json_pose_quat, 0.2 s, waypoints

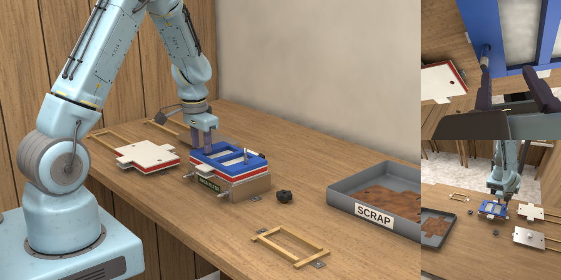R 480 137 104, 1 0 -100, 0 -100 0, 44. Base. Camera -273 -1059 634, 52 78 -35, 82 -57 -5
{"arm": {"position": [0.480, 0.137, 0.104], "rotation": [0.000, 1.000, 0.002, 0.005], "gripper": 0.044}, "base": [0.000, 0.000, 0.000]}

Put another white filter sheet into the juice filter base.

{"arm": {"position": [0.455, 0.181, 0.101]}}
